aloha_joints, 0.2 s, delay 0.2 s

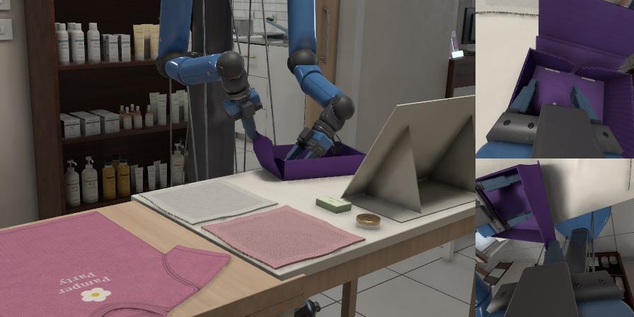R joints -2 -18 119 26 -106 20, 295 -117 891, -12 41 -90, -22 -90 -38, 0. L joints -17 2 77 43 -77 -92, 392 -34 801, -11 -66 -74, -98 17 0, 70. Torso joints 760. Base. Camera 1690 -1089 1272, -80 53 -26, 55 84 2
[-0.293, 0.032, 1.350, 0.753, -1.350, -1.613, 0.74, -0.030, -0.314, 2.081, 0.447, -1.854, 0.342, 0.00, 0.760, 0.000, 0.000, 0.000]

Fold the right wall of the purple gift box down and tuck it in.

[-0.299, 0.031, 1.334, 0.747, -1.339, -1.617, 0.75, -0.163, -0.278, 2.079, 0.437, -1.830, 0.475, 0.00, 0.759, 0.000, 0.000, 0.000]
